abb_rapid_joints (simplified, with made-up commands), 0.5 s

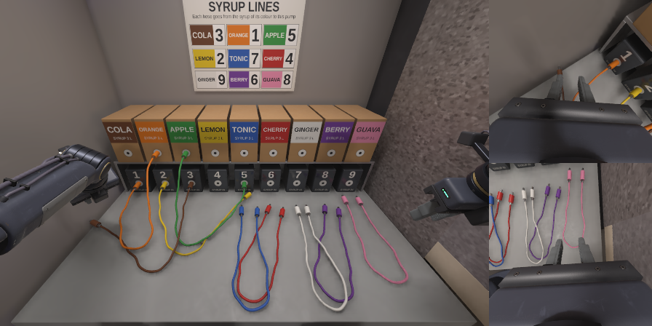R joints -22 -20 -20 87 -26 86 -6, 340 -386 218, 42 0 -91, 0 -100 0, 30. L joints -43 8 -55 90 -45 53 55, 490 452 137, 41 50 -76, 79 -62 1, 30. Torso joints 337. Base. Head 0 31. Camera 61 0 514, 86 0 -52, 0 -100 0
T_ROB_R: MoveAbsJ [-22.2,-19.5,-19.8,86.9,-25.7,85.6,-6.4], v10, fine, tool0;
T_ROB_R: g_MoveTo 30.4;
T_ROB_L: MoveAbsJ [-42.6,8.0,-54.6,89.8,-45.1,53.4,55.1], v10, fine, tool0;
T_ROB_L: g_MoveTo 29.6;
Set_torso [336.7];
Set_base [0.0,0.0,0.0];
Set_head [0.0,31.0];

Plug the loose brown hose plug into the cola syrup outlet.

T_ROB_L: MoveAbsJ [-37.9,17.0,-57.8,92.5,-44.4,50.3,70.6], v150, fine, tool0;
Set_base [0.1,0.0,0.0];
Set_head [0.0,31.2];
